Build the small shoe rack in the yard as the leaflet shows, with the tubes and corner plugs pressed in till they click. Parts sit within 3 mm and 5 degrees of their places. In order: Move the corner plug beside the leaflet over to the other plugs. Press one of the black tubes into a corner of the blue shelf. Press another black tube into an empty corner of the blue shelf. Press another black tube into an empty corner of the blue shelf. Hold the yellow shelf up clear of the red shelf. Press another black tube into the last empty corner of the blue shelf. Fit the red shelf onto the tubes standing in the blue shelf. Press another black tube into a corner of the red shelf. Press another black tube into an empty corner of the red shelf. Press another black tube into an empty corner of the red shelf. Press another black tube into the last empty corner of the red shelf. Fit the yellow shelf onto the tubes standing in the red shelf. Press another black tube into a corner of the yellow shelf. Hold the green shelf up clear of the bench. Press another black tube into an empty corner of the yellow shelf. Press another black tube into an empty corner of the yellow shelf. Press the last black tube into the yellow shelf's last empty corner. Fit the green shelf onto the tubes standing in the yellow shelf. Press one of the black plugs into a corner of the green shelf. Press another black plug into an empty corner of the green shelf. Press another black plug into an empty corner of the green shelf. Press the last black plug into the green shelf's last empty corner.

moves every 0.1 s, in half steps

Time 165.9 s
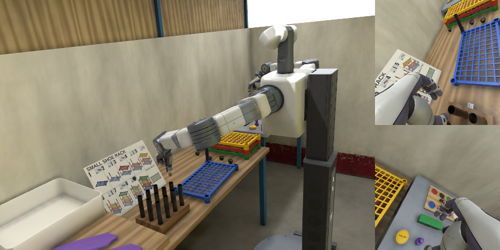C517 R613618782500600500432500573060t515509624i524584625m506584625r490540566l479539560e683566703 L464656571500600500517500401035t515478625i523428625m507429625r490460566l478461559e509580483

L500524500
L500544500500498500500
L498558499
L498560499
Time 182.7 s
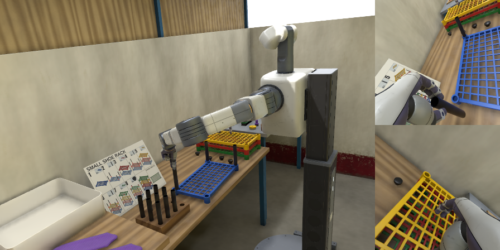C517 R552675753500600500418500557076t515501624i524592625m506592625r490540566l479539560e645622702 L467660595500600500516500401014t516468624i523438625m506440626r490459558l479459552e497583500

L479518587500502500500t501479492r500499498
L486512563
L494506531
L497502510
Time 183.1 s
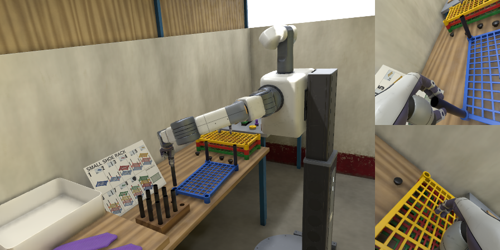C517 R552675753500600500418500557076t515501624i524592625m506592625r490540566l479539560e645621702 L464663609500600500515499401014t516467624i523438625m506440626r490458556l478459551e492586512

R501500498
hold
L500500500
L501506498503500502500
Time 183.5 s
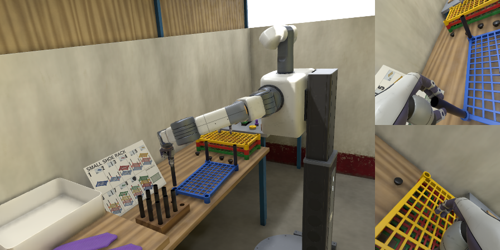C517 R552675753500600500418500557076t515501624i524592625m506592625r490540566l479539560e645622702 L464663609500600500515500401014t516467624i523438625m506440626r490458556l478459551e492586512

L500514496505500503500
L499522493507500504500
L497522496t500480493i499511496r499499499
L499522497
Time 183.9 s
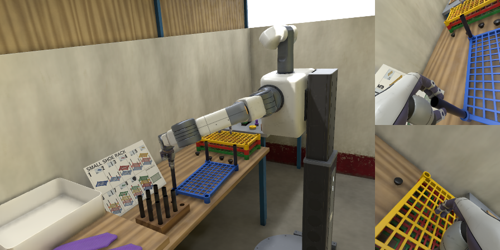C517 R552675753500600500418500557076t515501624i524592625m506592625r490540566l479539560e645622702 L464666608498600504515504401014t516467624i523438625m506440626r490458556l478459551e493588511

L500524500
L500522500
hold
hold
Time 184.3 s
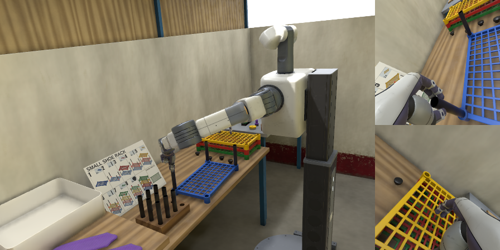C517 R552675753500600500418500557076t515501624i524592625m506592625r490540566l479539560e645622702 L464670608498600504515504401014t515468624i524439625m506440626r490457556l478459551e493590512

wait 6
Ri499501500m500499500
Rt500497500i498504500m499488499
Rt500492500i495509500m498463481
Rt500489499i493511498m499456462
